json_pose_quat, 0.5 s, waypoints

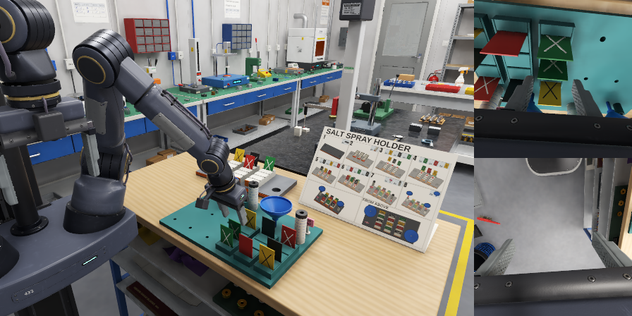R 376 -30 381, 0 0 -100, 0 100 0, 110. L 381 389 107, 0 35 -94, -100 -2 0, 55. Base. Camera 869 -176 601, -60 70 -39, 76 65 0
{"right": {"position": [0.376, -0.030, 0.381], "rotation": [0.001, 0.000, -1.000, 0.000], "gripper": 0.110}, "left": {"position": [0.381, 0.389, 0.107], "rotation": [0.124, -0.702, 0.690, 0.125], "gripper": 0.055}, "base": [0.000, 0.000, 0.000]}

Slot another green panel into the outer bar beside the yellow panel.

{"right": {"position": [0.376, -0.031, 0.381]}, "left": {"position": [0.382, 0.389, 0.081], "rotation": [0.123, -0.702, 0.690, 0.126], "gripper": 0.015}}
